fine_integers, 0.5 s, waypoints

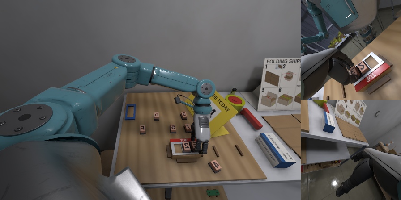R 487 -316 83, 0 0 -100, 100 0 0, 96, tips 15 -12 123, 21 106 124, 4 106 125. L 421 156 85, 0 0 -100, 62 79 0, 28, tips 15 -24 124, 20 -67 125, 4 -68 125. Base. Head 49 41. Camera 110 64 552, 49 58 -65, 76 -65 0
48741,-31599,8319,22211,22213,-6,9600,1501,-1200,12308,2122,10562,12426,403,10631,12533,42098,15608,8544,-10281,-29683,29,2850,1488,-2426,12411,2029,-6728,12536,378,-6824,12490,0,0,0,8631,7096

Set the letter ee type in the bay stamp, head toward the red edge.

48752,-31573,8312,22210,22213,-6,9600,1500,-1198,12309,2123,10560,12426,403,10630,12534,42009,15712,8836,-10324,-30248,515,1389,1702,-4667,11798,2037,-5180,12088,403,-6158,12289,0,3,-4,8619,7099
